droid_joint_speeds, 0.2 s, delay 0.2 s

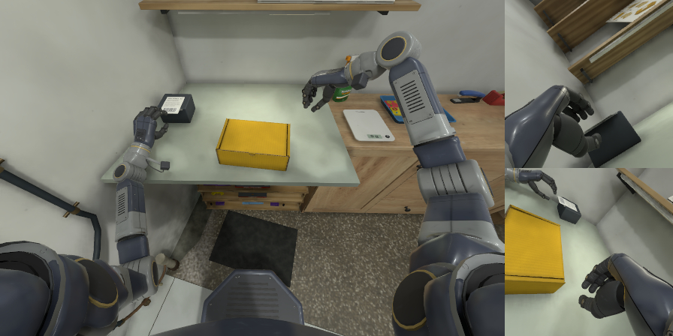R joints 37 77 -51 67 86 -79 -32, 623 -177 162, 10 14 -98, 59 79 17, 10, tips 15 34 124, 21 59 125, 4 60 125, -12 60 121, -28 62 109. L joints 48 23 -27 76 122 -32 -107, 648 345 77, 93 -13 -34, -34 7 -94, 34, tips 15 -23 124, 21 -71 125, 4 -71 125, -13 -72 122, -27 -74 109. Torso joints 504. Base. Camera 109 2 506, 60 1 -80, 2 -100 0

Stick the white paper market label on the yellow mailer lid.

[0.00, 0.00, 0.00, 0.00, 0.00, 0.00, 0.00, 0.89, 0.000, 0.000, 0.000, 0.000, 0.000, 0.000, 0.000, 0.000, 0.000, 0.000, 0.000, 0.000, 0.000, 0.000, 0.000, -0.08, 0.07, 0.04, -0.09, 0.06, 0.02, -0.06, 0.72, 0.000, -0.020, -0.001, 0.000, 0.018, 0.000, 0.000, 0.023, 0.000, 0.000, 0.029, 0.000, 0.000, 0.021, 0.000, 0.000, 0.000, 0.000, 0.00]
